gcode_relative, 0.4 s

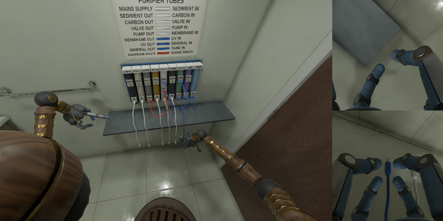R 685 -3 662, 28 35 -90, -10 94 33, 38, tips 0 -28 178, 28 0 178, 0 29 178, -29 0 178. L 470 671 978, 33 -13 -94, -91 -32 -27, 24, tips 0 22 179, 146 0 158, 0 -22 179, -146 0 157. Base. Head 15 44. Camera 114 24 1586, 69 19 -70, 26 -97 0

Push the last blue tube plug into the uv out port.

T1 G91 G1 X13.4 Y15.0 Z-11.1 A0.0 B0.0 C0.0 S32.0
T1 M100 (thumb) 0.0 -1.0 1.0
T1 M100 (index) 2.7 0.0 1.8
T1 M100 (middle) 0.0 1.4 1.8
T1 M100 (ring) -1.4 0.0 1.8
